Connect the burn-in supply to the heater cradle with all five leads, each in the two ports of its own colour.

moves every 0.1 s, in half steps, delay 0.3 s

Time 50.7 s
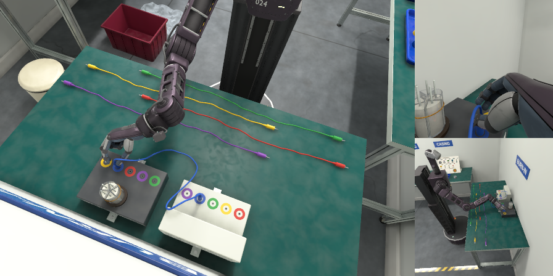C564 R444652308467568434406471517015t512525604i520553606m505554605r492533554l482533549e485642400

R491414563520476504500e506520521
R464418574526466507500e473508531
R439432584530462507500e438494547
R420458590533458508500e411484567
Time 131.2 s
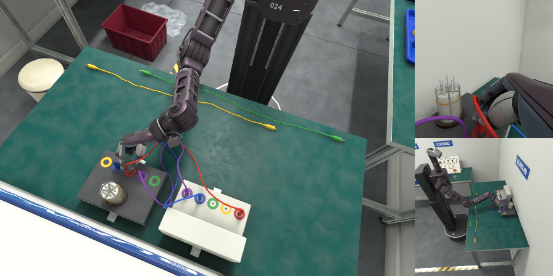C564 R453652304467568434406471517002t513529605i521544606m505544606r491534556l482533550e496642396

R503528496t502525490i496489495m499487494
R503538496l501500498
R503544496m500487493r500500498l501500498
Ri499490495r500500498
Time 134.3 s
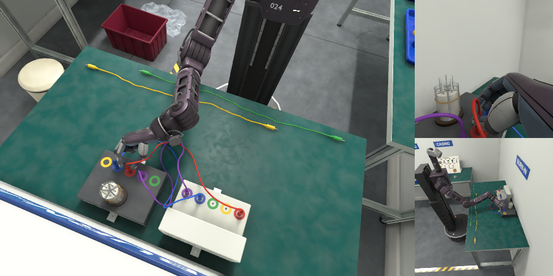C564 R454651306467568434406471517017t512524604i520554605m505555604r492534554l482533549e497643398

R464424588525468505500m500497500e488514530
R445444599529464508500e480512535
R433468608530462507500e469510545
R436488599529464508500e476508537
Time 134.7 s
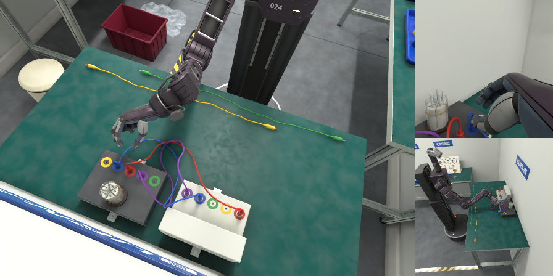C564 R455638316472572436405469506018t513524604i520554605m505556605r492534555l482533550e499648402

R443492582523470506500e529504481
R453494566519478506500e599478394
R457500557518482504500e635422329
R462510557520482504500e615352310
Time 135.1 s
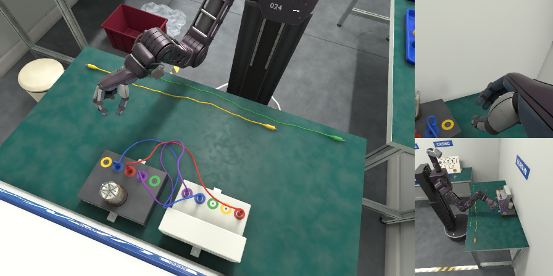C564 R443631336484582445408467478017t513524604i520554605m505554605r492534555l482533550e494650410

R464514556521478503500e560300335
R466512557521476503500e501284383
R462506562522474504500e453292434
R449504577527470504500e403296482
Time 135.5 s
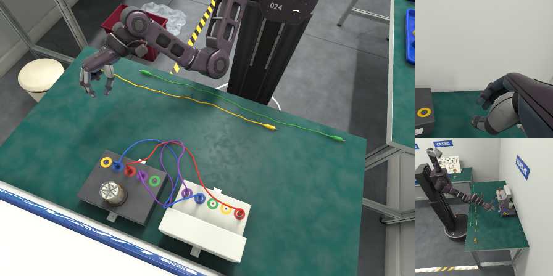C564 R434630349488587452414467462017t513524604i520554605m505554605r492534555l482533550e513638384

R437504592530464507500
R429506603532460506500e360360559
R427508608532458506500e366398581
R429508608532460506500e377422593
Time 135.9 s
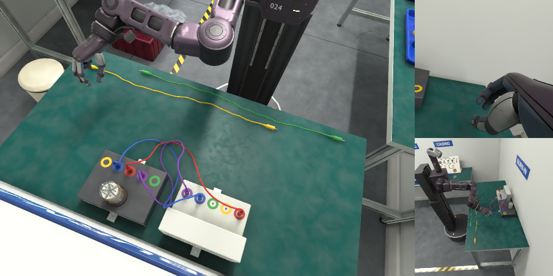C564 R425633361493592462422471444017t513524604i520554605m505554605r492534555l482533550e507599369

R431514607533460508500e391452600
R433532603531460509500e401472606
R437552597530462507500e408492611
R447576587525468505500e420516608
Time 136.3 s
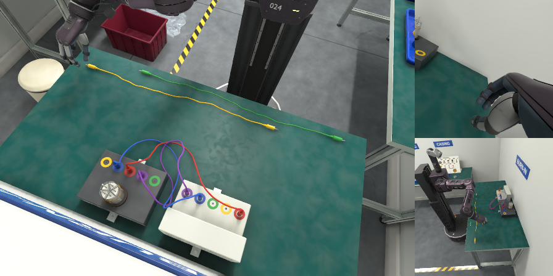C564 R411635381497598480441482421017t513524604i520554605m505554605r492534555l482533550e481578382

R456588573518478504500e438544590
R469586558511488504500e454560568
R479574542
R488556529
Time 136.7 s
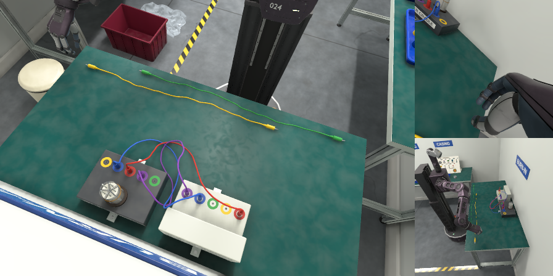C564 R399644400496600498463497407017t513524604i520554605m505554605r492534555l482533550e464575402

R492538520
R496518511
hold
hold
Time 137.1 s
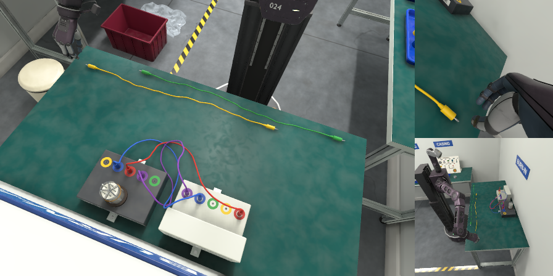C564 R394659409494600503468501405017t513524604i520554605m505554605r492534555l482533550e457585413

hold
hold
R513504498
R522510495
R531518491500502500500
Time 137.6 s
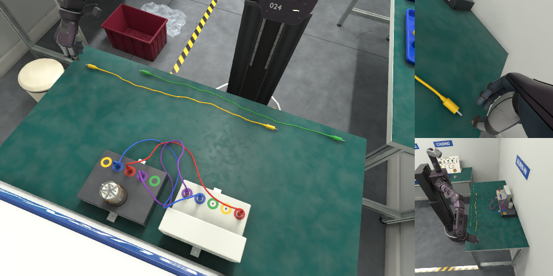C564 R393662411494600502468500405017t513524604i520554605m505554605r492534555l482533550e456588414

R535520489
R535528489500502500500
R529532492
R520534495
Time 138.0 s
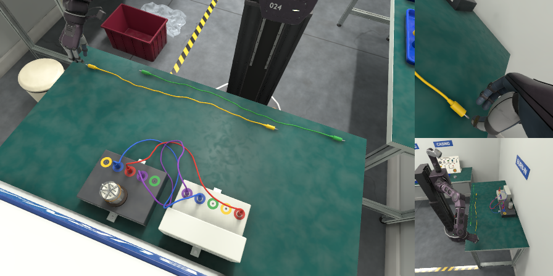C564 R397664410494600502467500406017t513524604i520554605m505554605r492534555l482533550e458587412

R511530499
R504524498
R503516501
R502508499e495502512
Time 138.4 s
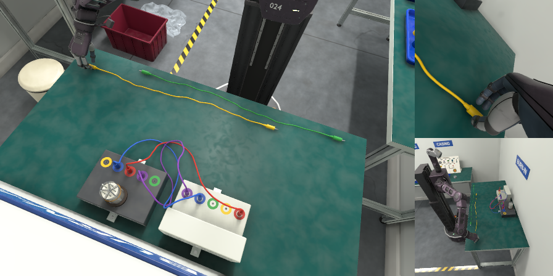C564 R401670408494600502467500406017t513524604i520554605m505554605r492534555l482533550e459588409

Re496502509
hold
R502504504500500500500i501501500
hold
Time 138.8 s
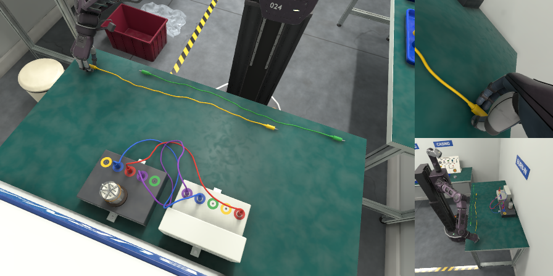C564 R401673408494600502467500406017t513524604i519553605m505554605r492534555l482533550e459590409

Ri501502500
Rt500504500i500496500m500495500
Ri500497500
Ri500496500m500495500
